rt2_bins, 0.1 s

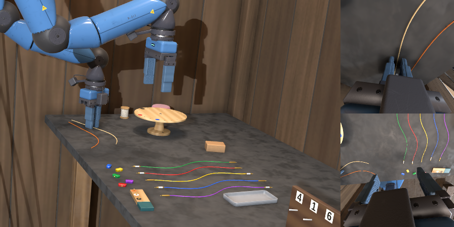R 550 -235 231, 0 0 -100, 0 -100 0, 94. L 518 125 12, 0 0 -100, -91 -42 0, 18. Camera -210 -1586 533, 50 83 -24, 87 -49 11

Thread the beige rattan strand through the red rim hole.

0 128 128 128 128 128 128 0 128 128 128 128 128 128 255
